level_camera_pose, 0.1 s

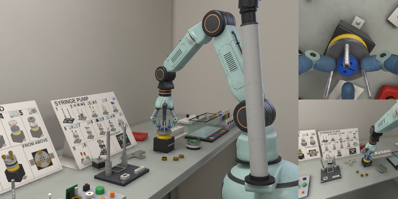R 75 324 1421, -1 100 0, -84 -1 54, 37, tips 0 -27 132, 23 13 133, -23 13 133. Base. Camera 1340, 0 13 99, 100 -1 0
R519581605499600500416499554037t500500500i500500500m500500500 B500500500

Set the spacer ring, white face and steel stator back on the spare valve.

R519571605499600500416499554037
